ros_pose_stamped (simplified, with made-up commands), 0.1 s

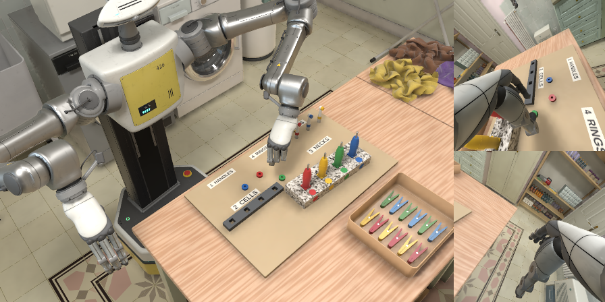R 553 -454 249, 0 0 -100, 98 -17 0, 104, tips 9 -10 133, 25 112 135, 7 113 135, -11 113 131. L 576 118 90, 1 -2 -100, -38 93 -2, 20, tips 15 -24 123, 17 -75 123, 7 -47 80, -11 -43 71. Base. Camera 1128 -572 1076, -51 45 -73, 70 71 -6
right_pose: {position: {x: 0.5529, y: -0.4538, z: 0.2492}, orientation: {x: -0.766, y: -0.643, z: 0.000, w: 0.002}}
right_gripper: {position: 0.1037}
right_thumb: {thumb_x: 0.0088, thumb_y: -0.0100, thumb_z: 0.1331}
right_index: {index_x: 0.0249, index_y: 0.1122, index_z: 0.1349}
right_middle: {middle_x: 0.0065, middle_y: 0.1127, middle_z: 0.1353}
right_ring: {ring_x: -0.0114, ring_y: 0.1131, ring_z: 0.1313}
left_pose: {position: {x: 0.5758, y: 0.1177, z: 0.0899}, orientation: {x: -0.193, y: 0.981, z: -0.010, w: 0.006}}
left_gripper: {position: 0.0205}
left_thumb: {thumb_x: 0.0153, thumb_y: -0.0245, thumb_z: 0.1228}
left_index: {index_x: 0.0173, index_y: -0.0753, index_z: 0.1231}
left_middle: {middle_x: 0.0069, middle_y: -0.0469, middle_z: 0.0803}
left_ring: {ring_x: -0.0106, ring_y: -0.0433, ring_z: 0.0711}
base: {forward: 0.0000, left: 0.0000, turn_left: 0.000}

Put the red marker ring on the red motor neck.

right_pose: {position: {x: 0.5530, y: -0.4539, z: 0.2490}, orientation: {x: -0.766, y: -0.643, z: -0.001, w: 0.002}}
left_pose: {position: {x: 0.5497, y: 0.0826, z: 0.0644}, orientation: {x: -0.244, y: 0.970, z: -0.022, w: 0.006}}
left_gripper: {position: 0.0232}
left_thumb: {thumb_x: 0.0153, thumb_y: -0.0225, thumb_z: 0.1218}
left_index: {index_x: 0.0173, index_y: -0.0743, index_z: 0.1231}
left_middle: {middle_x: 0.0062, middle_y: -0.0466, middle_z: 0.0797}
left_ring: {ring_x: -0.0106, ring_y: -0.0434, ring_z: 0.0704}
base: {forward: -0.0001, left: 0.0000, turn_left: 0.000}
